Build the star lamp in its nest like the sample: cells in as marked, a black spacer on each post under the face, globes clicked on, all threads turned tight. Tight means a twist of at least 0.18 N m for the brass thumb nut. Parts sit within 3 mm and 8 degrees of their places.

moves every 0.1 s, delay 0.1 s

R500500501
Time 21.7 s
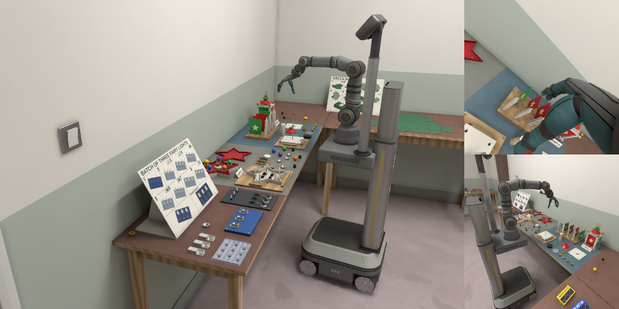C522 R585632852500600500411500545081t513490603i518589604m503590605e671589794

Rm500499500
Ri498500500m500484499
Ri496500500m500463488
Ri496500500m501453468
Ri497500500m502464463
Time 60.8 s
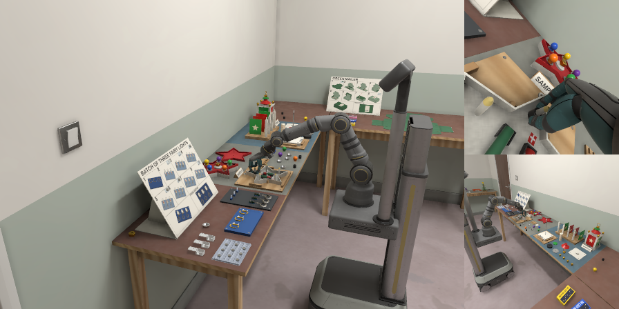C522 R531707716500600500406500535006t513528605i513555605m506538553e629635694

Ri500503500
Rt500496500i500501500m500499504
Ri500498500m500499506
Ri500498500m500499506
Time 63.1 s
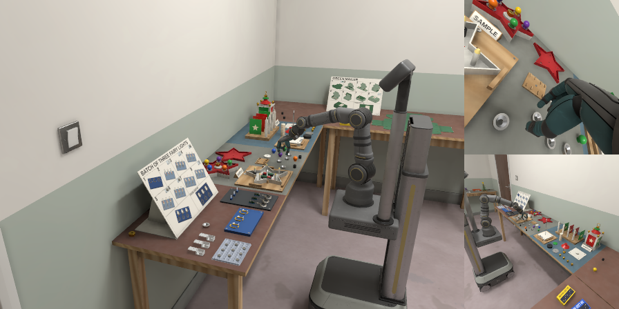C522 R574696756500600500417500556017t512519605i513560605m505537563e651628691

R550507546500507499500
R544506540500505499500
R535504533
R527504526501501500500
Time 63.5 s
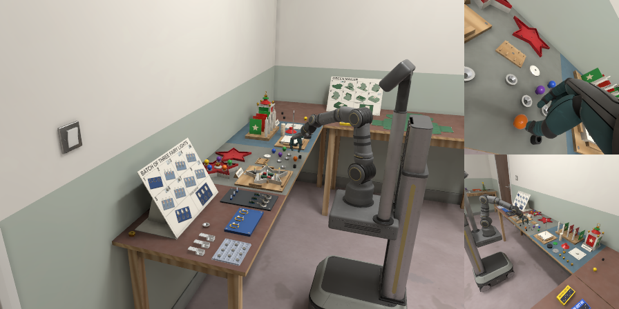C522 R593699774500600500423500563017t512519605i513560605m505537563e652628694

R518503517
hold
R502500502
hold
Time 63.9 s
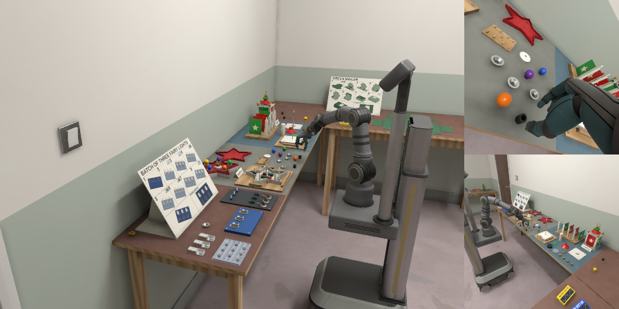C522 R601700781500600501423500564017t512519605i513560605m505537563e651629698

hold
hold
R499500500
R498500500
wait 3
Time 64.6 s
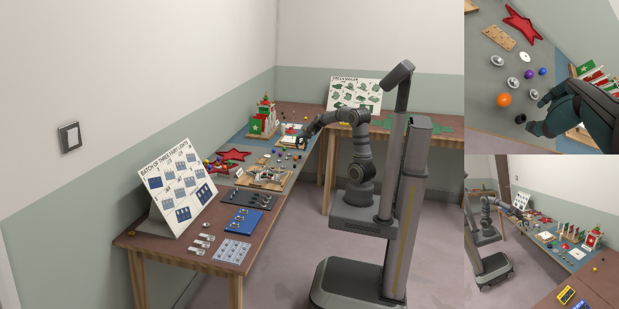C522 R601700781500600501423500564017t512519605i513560605m505537563e651629698

R499508500
R499516501499500500500
R498522501
R499522501
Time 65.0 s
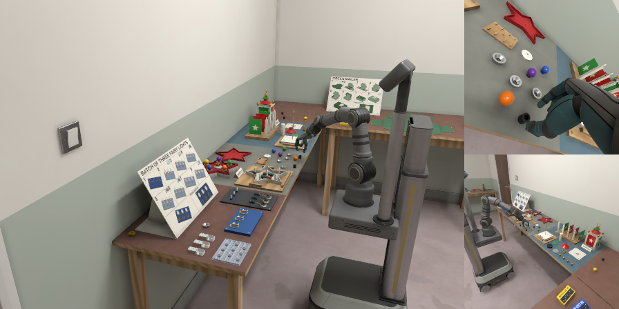C522 R600704781500600500423500564017t512519605i513560605m505537563e651629698

R499520501
R500517500
R500510500
hold
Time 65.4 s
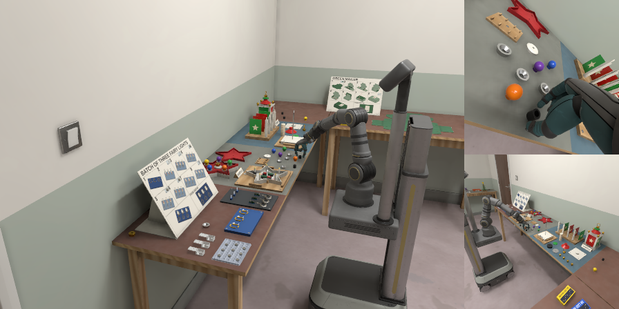C522 R600711781500600500423500564017t512519605i513560605m505537563e649630701

hold
Rt501504500i500497500
Rt501507500i500495500
Ri500495500
Rt500505500i500495500
